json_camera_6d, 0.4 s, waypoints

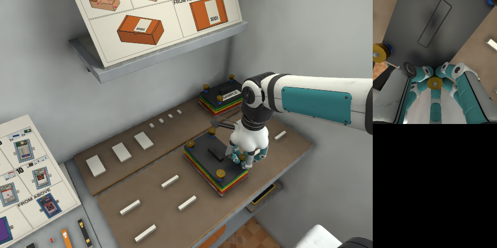R 171 103 669, 1 71 71, 96 -20 18, 19, tips 0 -18 146, 16 -6 146, 10 14 146, -8 15 146, -17 -4 146. Base. Camera 648, -1 -71 -70
{"arm": {"position": [0.171, 0.103, 0.669], "rotation": [-0.268, -0.678, 0.685, 0.963, -0.198, 0.180], "gripper": 0.019, "thumb": [0.000, -0.018, 0.146], "index": [0.016, -0.006, 0.146], "middle": [0.010, 0.014, 0.146], "ring": [-0.008, 0.015, 0.146], "little": [-0.017, -0.004, 0.146]}, "base": [0.000, 0.000, 0.000]}

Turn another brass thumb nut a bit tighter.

{"arm": {"position": [0.172, 0.102, 0.669], "rotation": [-0.002, -0.704, 0.710, 1.000, -0.013, -0.010], "gripper": 0.002, "thumb": [0.000, 0.001, 0.135], "index": [-0.008, 0.005, 0.129], "middle": [-0.005, -0.006, 0.129], "ring": [0.004, -0.009, 0.128], "little": [0.009, 0.000, 0.128]}, "base": [0.000, 0.000, 0.000]}
